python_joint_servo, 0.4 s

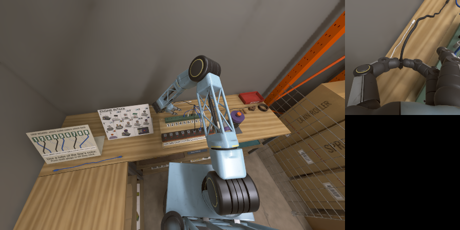R joints -7 63 33 103 66 -66 79, 787 253 143, 68 -35 -65, -66 -68 -32, 5, tips 0 -19 158, 30 95 176, 0 9 161, -30 95 176. Torso joints 661. Base. Head 3 53. Camera 14 208 1004, 60 3 -80, 5 -100 0
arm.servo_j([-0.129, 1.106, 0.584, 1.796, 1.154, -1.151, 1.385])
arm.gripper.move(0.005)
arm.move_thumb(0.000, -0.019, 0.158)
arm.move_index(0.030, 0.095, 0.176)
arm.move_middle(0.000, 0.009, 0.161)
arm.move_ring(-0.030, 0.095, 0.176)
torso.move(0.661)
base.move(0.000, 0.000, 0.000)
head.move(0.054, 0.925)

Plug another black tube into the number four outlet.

arm.servo_j([-0.352, 1.195, 0.415, 1.807, 1.162, -1.513, 1.339])
arm.gripper.move(0.000)
arm.move_thumb(0.000, -0.001, 0.148)
arm.move_middle(0.000, -0.018, 0.141)
arm.move_ring(-0.030, 0.095, 0.177)
